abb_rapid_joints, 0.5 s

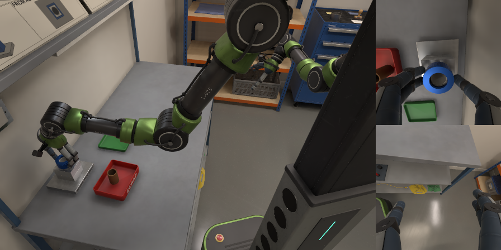R joints 7 26 71 37 -114 9, 652 -160 125, 42 44 -79, 89 -38 26, 126, tips 0 -75 146, 12 74 147, -12 74 147. L joints 72 22 78 12 -62 162, 280 774 104, 0 -1 -100, 56 83 -1, 53, tips 0 37 145, 12 -33 147, -12 -33 146. Torso joints 758. Base. Camera -391 482 796, 73 -19 -66, -24 -97 2
T_ROB_R: MoveAbsJ [7.0,26.0,70.6,36.6,-113.8,9.1], vmax, fine, tool0;
T_ROB_R: g_MoveTo 126.1;
T_ROB_R: Set_thumb [0.0,-74.8,145.6];
T_ROB_R: Set_index [11.5,73.6,146.7];
T_ROB_R: Set_middle [-11.5,73.6,146.7];
T_ROB_L: MoveAbsJ [72.4,22.2,77.9,12.1,-62.3,161.8], vmax, fine, tool0;
T_ROB_L: g_MoveTo 53.2;
T_ROB_L: Set_thumb [0.0,37.0,145.2];
T_ROB_L: Set_index [11.5,-33.3,146.7];
T_ROB_L: Set_middle [-11.5,-33.3,146.4];
Set_torso [757.7];
Set_base [0.0,0.0,0.0];

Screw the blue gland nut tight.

T_ROB_R: MoveAbsJ [6.9,26.0,70.7,36.7,-113.8,9.2], vmax, fine, tool0;
T_ROB_L: MoveAbsJ [76.3,27.3,69.8,35.1,-77.8,117.5], vmax, fine, tool0;
T_ROB_L: g_MoveTo 32.5;
T_ROB_L: Set_thumb [0.0,9.0,137.5];
T_ROB_L: Set_index [11.5,-11.7,141.2];
T_ROB_L: Set_middle [-11.5,-11.5,141.5];
Set_base [0.0,-0.1,0.0];
